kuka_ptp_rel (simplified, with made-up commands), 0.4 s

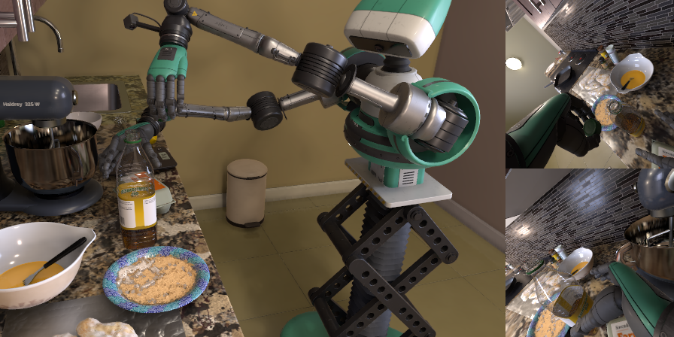R joints 69 8 -38 49 -98 48 -154, 698 51 161, -10 88 -47, 99 11 -1, 96, tips 15 -12 123, 21 106 124, 4 106 125, -13 107 122, -28 104 102. L joints 118 -8 -103 23 75 -110 90, 626 110 310, -1 1 -100, -32 -95 -1, 28, tips 15 -24 124, 21 -67 126, 4 -68 125, -12 -62 122, -28 -64 109. Torso joints 288. Camera 650 1053 611, -22 -88 -42, -98 22 5

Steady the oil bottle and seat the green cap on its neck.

R: PTP_REL {A1 0.81, A2 -4.73, A3 -1.64, A4 -4.46, A5 -0.91, A6 -3.41, A7 -0.48}
L: PTP_REL {A1 0.47, A2 2.58, A3 0.50, A4 4.75, A5 0.30, A6 -0.63, A7 2.17}
L: GRIP(13.3)
L: SET_thumb({thumb_x 0.4, thumb_y -3.6, thumb_z -2.0})
L: SET_index({index_x -0.3, index_y 1.2, index_z -1.1})
